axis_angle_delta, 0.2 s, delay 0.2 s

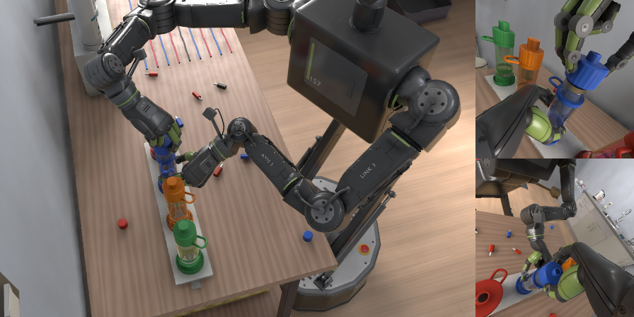R 455 -211 207, 0 1 -100, -35 94 0, 42, tips 16 18 124, 24 75 125, 6 76 125, -10 43 56, -22 41 51. L 455 -208 79, 42 -71 -56, -86 -50 0, 41, tips 14 -17 124, 24 -73 125, 6 -74 125, -10 -42 56, -22 -41 51. Base. Camera 810 429 1120, -40 -42 -81, -73 68 0

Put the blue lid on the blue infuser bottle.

right position: -0.2 0.0 -0.7; rotation: -0.73 -0.68 -0.02 0.6; gripper: 2.7; thumb: 0.2 2.2 -0.5; index: -0.2 -1.2 -0.2; middle: 0.0 -1.1 -0.3; ring: 0.0 0.0 0.0; little: 0.0 0.0 0.0
left position: 0.0 0.0 0.0; gripper: 2.7; thumb: 0.2 -2.4 -0.5; index: -0.1 1.1 -0.2; middle: 0.0 1.3 -0.4; ring: 0.0 0.0 0.0; little: 0.1 0.1 0.1
base: 0.0 0.0 0.0
